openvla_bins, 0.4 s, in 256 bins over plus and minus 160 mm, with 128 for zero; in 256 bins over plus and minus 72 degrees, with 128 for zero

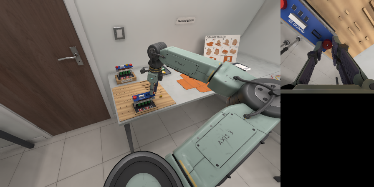R 79 -17 599, 0 72 70, 43 -63 65, 21. Base. Head 4 44. Camera 517, 0 -72 -70

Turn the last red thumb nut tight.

128 128 128 128 130 130 25 128 128 128 128 128
